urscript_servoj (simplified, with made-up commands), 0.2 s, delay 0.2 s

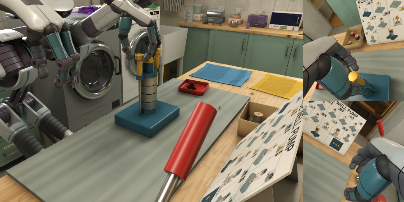R joints 152 79 -73 107 -98 100 -142, 627 -510 1199, 1 0 -100, 97 -25 1, 49, tips 21 23 153, 34 92 154, 9 93 155. L joints 157 4 -86 88 84 -106 99, 686 -204 1171, 0 1 -100, -94 -34 0, 30, tips 21 -33 153, 34 -83 154, 9 -84 155. Torso joints 271. Camera 988 -890 1374, -32 84 -44, 93 36 1
right: servoj([2.6446, 1.3761, -1.2712, 1.8658, -1.7140, 1.7491, -2.4704])
right: rq_move(149)
right: set_thumb([0.021, 0.023, 0.153])
right: set_index([0.034, 0.092, 0.154])
right: set_middle([0.009, 0.093, 0.155])
left: servoj([2.7392, 0.0695, -1.4983, 1.5289, 1.4592, -1.8432, 1.7251])
left: rq_move(190)
left: set_thumb([0.021, -0.033, 0.153])
left: set_index([0.034, -0.083, 0.154])
left: set_middle([0.009, -0.084, 0.155])
set_torso([0.271])

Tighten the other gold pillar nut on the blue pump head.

right: set_index([0.034, 0.093, 0.154])
right: set_middle([0.009, 0.093, 0.154])
left: servoj([2.7388, 0.0708, -1.4981, 1.5297, 1.4592, -1.8431, 1.7247])
left: rq_move(209)
left: set_thumb([0.021, -0.038, 0.153])
left: set_index([0.034, -0.079, 0.154])
left: set_middle([0.009, -0.078, 0.155])
